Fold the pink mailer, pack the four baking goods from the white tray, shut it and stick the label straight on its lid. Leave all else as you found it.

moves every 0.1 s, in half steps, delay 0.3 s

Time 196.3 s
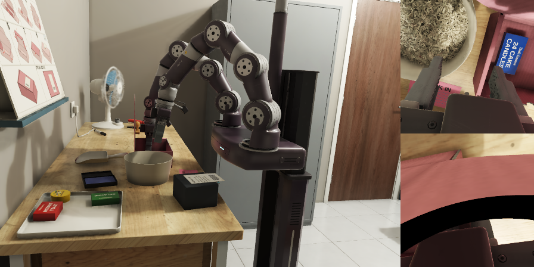C511 R444597624493600498479500598013e480479616 L465569556482598496475499597063e519467533

L457520377499496497500
L445526381499494497500
L438526382
L439526380498496499500
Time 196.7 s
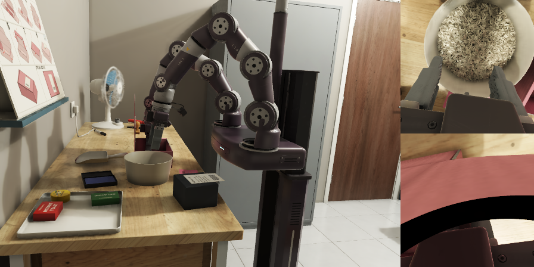C511 R444597624493600498479500598013e480479616 L463569530484599497471499596063e521463520

L440528381498496499500
L440528381498496499500
L438526382498496499500
L442540393498496499500
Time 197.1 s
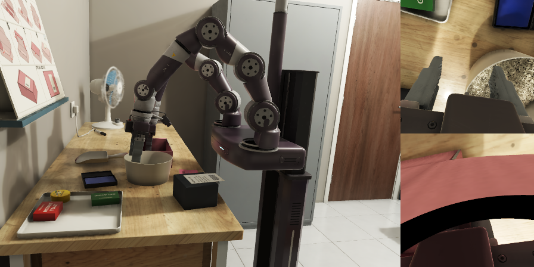C511 R444597624493600498479500598013e480479616 L449576504487599497468499595063e508471507

L451562411497496501500
L467562440
L485534471
R502500501
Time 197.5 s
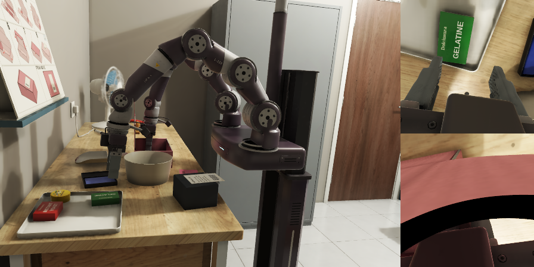C511 R444597624493600498479500598013e480479616 L438583484489599497466499594063e499479498

hold
hold
L509522504500500500500
L516542508501502498500
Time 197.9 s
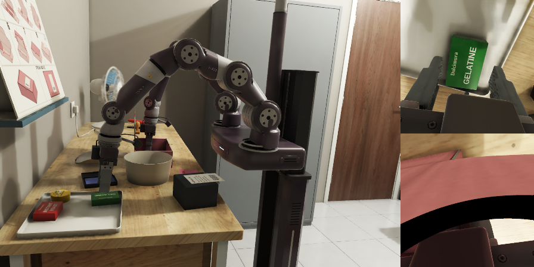C511 R444597624493600498479500598013e480479616 L435589479488599495465500594063e494486493

L515550506
L506542502
L503526499
hold
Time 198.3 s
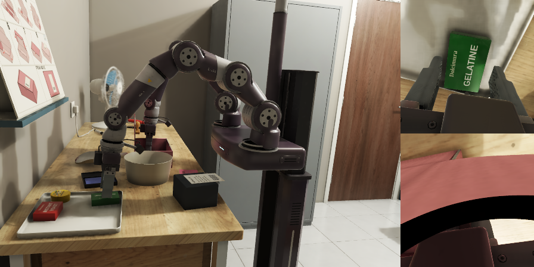C511 R444597624493600498479500598013e480479616 L437595480489599496466500594063e493488493

hold
L502498501
L502498501500500500496
hold
L502498501500500500496
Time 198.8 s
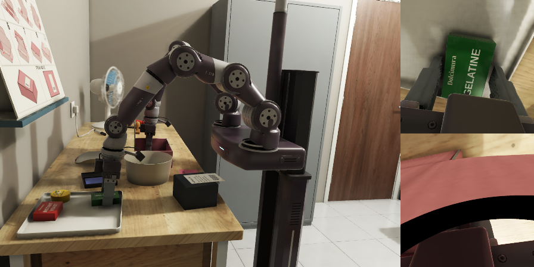C511 R444597624493600498479500598013e480479616 L437600480489599496466500594063e491492493

hold
L503500499500500500496
hold
L503498499500500500496
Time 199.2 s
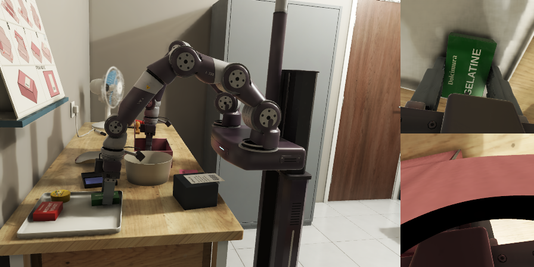C511 R444597624493600498479500598013e480479616 L437600480489599496466500594055e491492493

hold
L502492501
L501460503
L506424511
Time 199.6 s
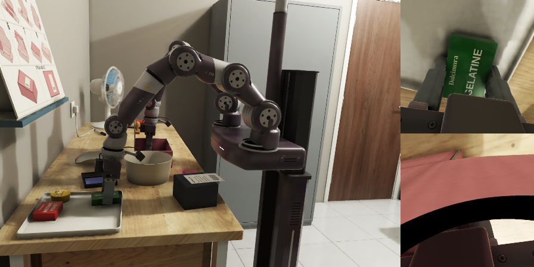C511 R444597624493600498479500598013e480479616 L437600480489599496466500594051e491492493

L522404538501502503500
L536404567
L546408586504504501500
L550418594504504501500
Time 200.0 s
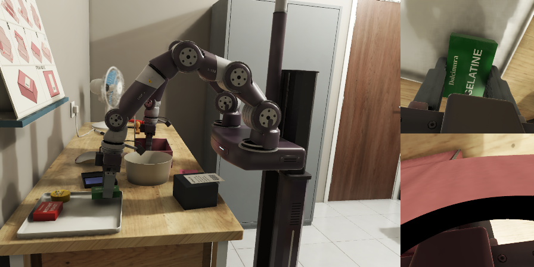C511 R444597624493600498479500598013e480479616 L437592481488599496466500594051e494487494

Re500502500 L556442605504504501500e556440549
L560464613504504501500
L562478618504506501500
L565484621
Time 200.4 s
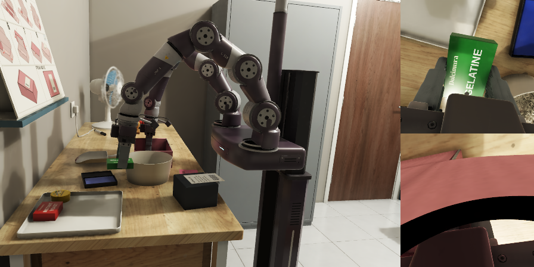C511 R444597624493600498479500598013e480479616 L446574497486599497468498595051e507471503

L565484621504504501500
L561486622504504501500
L540492625504504500500
L516496628504504500500
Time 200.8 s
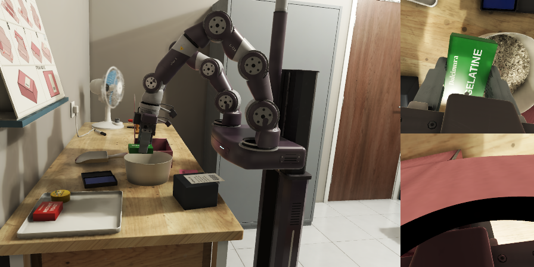C511 R444597624493600498479500598013e481479616 L458568520484599498471497596051e518463514

L491502631504504501500
L475504632506504502500
L469506632506504502500
L467506633505504504500
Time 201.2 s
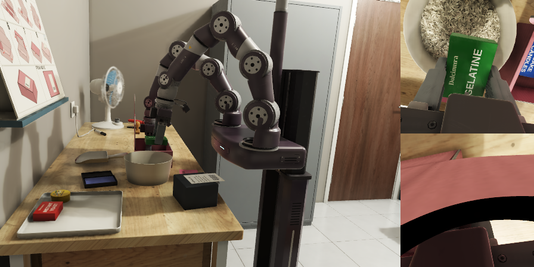C511 R444597624493600498479500598013e480479616 L466566549483599500473496596051e521463527

L467506633503504503500
L465506630503504503500
L468516625504504501500
L471530611504504501500
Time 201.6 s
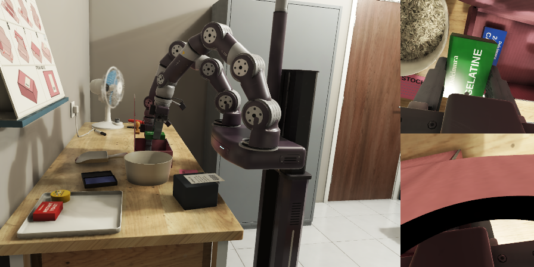C511 R444597624493600498479500598013e481479616 L460568573482598501475494597051e516470538

L479558571501502498500
L489584530495502496500
L496600505494502493500
L498600499494500493500
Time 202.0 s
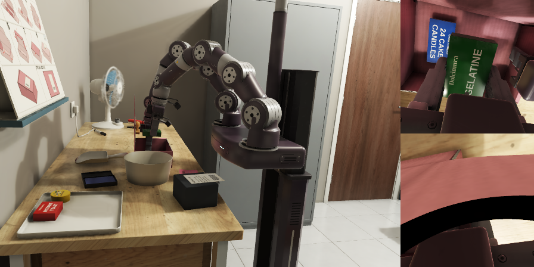C511 R444597624493600498479500598013e481479616 L453573600482598502478494597051e508488555

L499586497496500494500
L499564497
L501536498
hold
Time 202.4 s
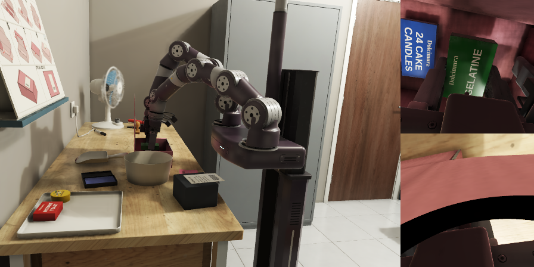C511 R444597624493600498479500598013e481479616 L452593602488599498478500598051e502504560

hold
hold
hold
hold
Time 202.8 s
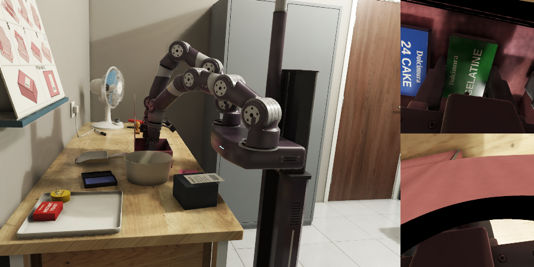C511 R444597624493600498479500598013e481479616 L452600602488599497478500598051e502507561

hold
L503498497
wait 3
L501498498500500500517
hold
L503498499
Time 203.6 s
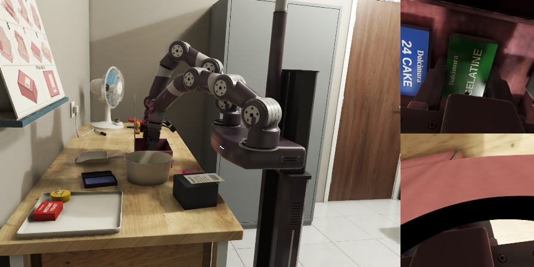C511 R444597624493600498479500598013e481479616 L452600601488599497478500598051e502507561

hold
L504472500501500503500
L504428501503500503500
L506394500504500506500
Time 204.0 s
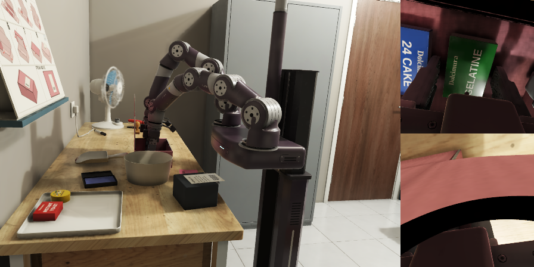C511 R444597624493600498479500598013e481479616 L452600601488599497478500598068e502507561

L512386492504500506500
L520400465502500505500
L527424425499500504500
L531450390496500505500
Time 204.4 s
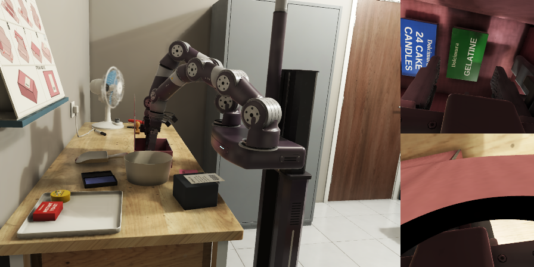C511 R444597624493600498479500598013e481479616 L453585602485599500479497598068e504498559

L534470372493502506500
L535484363493502508500
L536488360492502510500
L536488360490502509500
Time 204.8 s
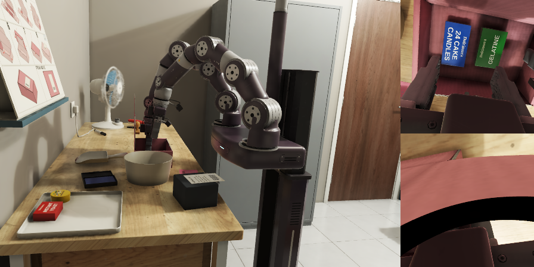C511 R444597624493600498479500598013e480479616 L458570582480598499479497598068e514475544

L536486360491502507500
L522488363493500508500
L499492363493500508500
L471498367493500506500
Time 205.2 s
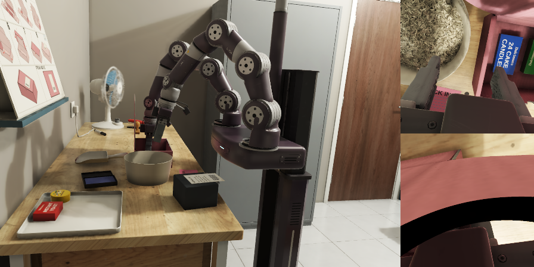C511 R444597624493600498479500598013e480479616 L464568557474596496481499598068e521466533

L445500374493500506500
L429502379495500507500
L423502381495500507500
L422502378495500507500
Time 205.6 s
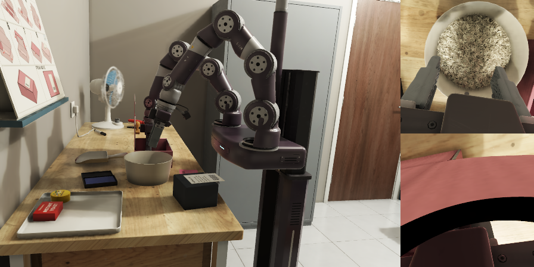C511 R444597624493600498479500598013e480479616 L459567527469595493482501598068e524462518

L422502378495502507500
L422500378495502507500
L423502376496500509500
L425508377496500509500
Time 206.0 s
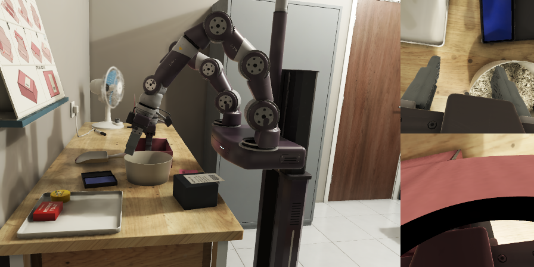C511 R444597624493600498479500598013e481479616 L445568506466594492483502598068e516464511

L429522379495500509500
L432534380494500511500
L434544381496500511500
L436558392496502511500
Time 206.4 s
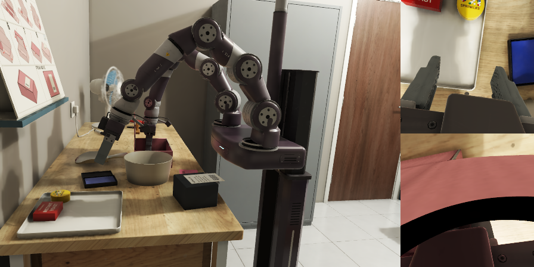C511 R444597624493600498479500598013e481479616 L429570482461592491484503599068e506471499

L440578415
L455572444496500505500
L478538473
hold
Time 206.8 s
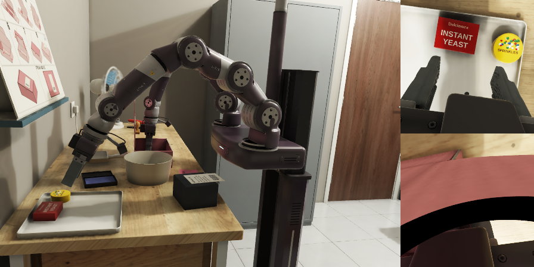C511 R444597624493600498479500598013e481479616 L414583458456589490485504599068e493491484

L502496501499500504500
L502498501
hold
hold
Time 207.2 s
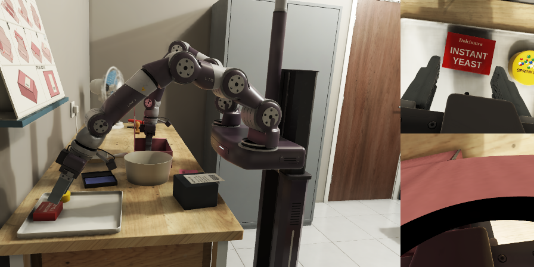C511 R444597624493600498479500598013e481479616 L411588455455589489484505599068e491496482

L476518495499502504523
L456538492497504507500
L464552493
L484550496
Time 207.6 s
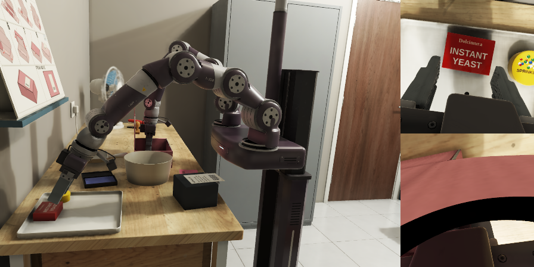C511 R444597624493600498479500598013e481479616 L410588455454588489484505599070e491496482

L498530499
L502510501
hold
hold
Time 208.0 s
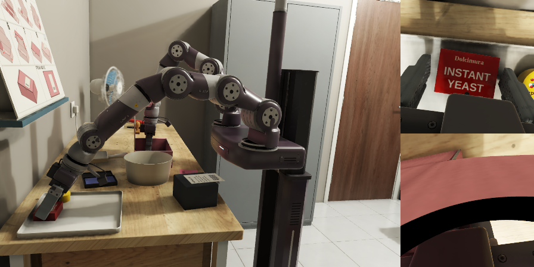C511 R444597624493600498479500598013e481479616 L404599454451587489486505599091e486508480

hold
hold
L501500503
hold
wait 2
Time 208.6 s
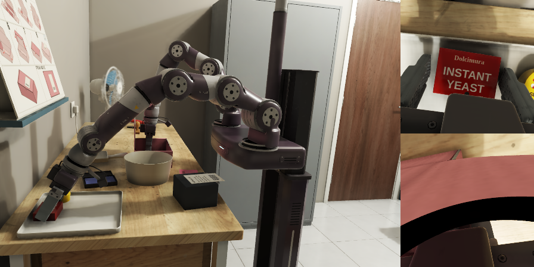C511 R444597624493600498479500598013e481479616 L404599454451586489486505599091e486508480

L502500501500500500496
hold
L502500501498500499496
hold
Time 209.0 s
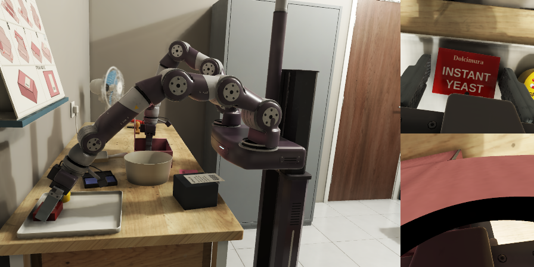C511 R444597624493600498479500598013e481479616 L404599454451586489486505599087e486508481

L502500501499500502496
hold
L503500499500500500496
hold
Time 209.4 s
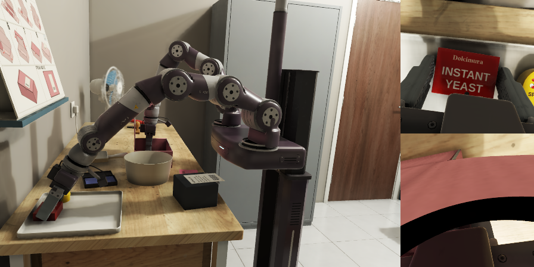C511 R444597624493600498479500598013e481479616 L404599454451587488486506599078e486508481

L503500499500500500496
hold
L504478501
L507442505498502499500
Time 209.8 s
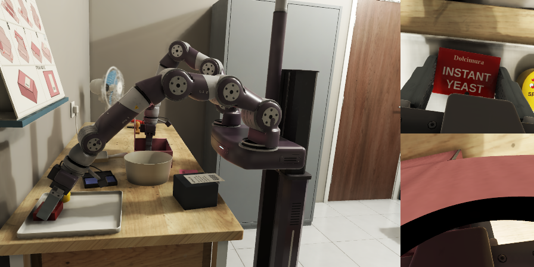C511 R444597624493600498479500598013e481479616 L404599454451586489486505599075e486508481

L520416527497510497500
L544416559497524492506
L563422586497534490500
L571426595497538490500
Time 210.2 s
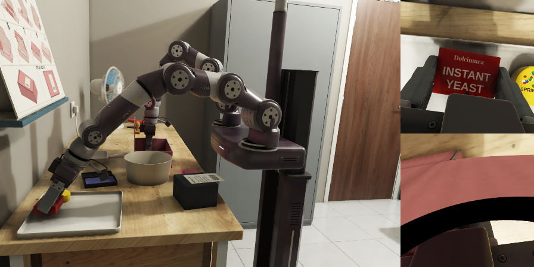C511 R444597624493600498479500598013e481479616 L405589456451586489489506599075e489500482

L573434601496538488500
L576446604496536488500
L579460607497534490500
L580476610497530490500
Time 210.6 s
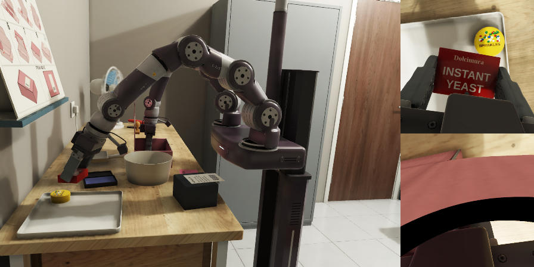C511 R444597624493600498479500598013e481479616 L419575474455589497514510599074e499481491

L581488612497528490500
L583492613497528490500
L584490611499528491500
L584490611499528491500
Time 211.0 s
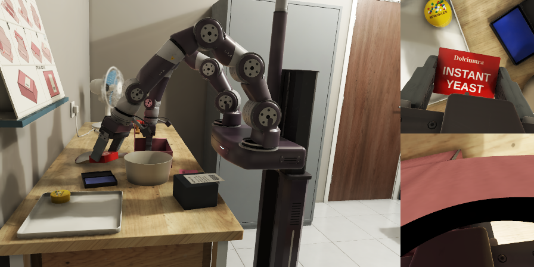C511 R444597624493600498479500598013e481479616 L433569494460591503533511594074e507471499

L584492611499528491500
L583492613498528493500
L579490613497530492500
L571490617497532490500
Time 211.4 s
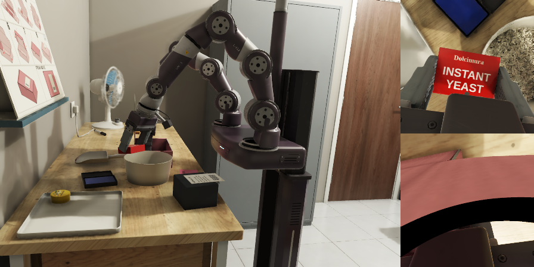C511 R444597624493600498479500598013e480479616 L452567519467594509553511584074e520463511

L546492622498536489500
L511494628497544486500
L482496632497550486500
L468496634497552486500
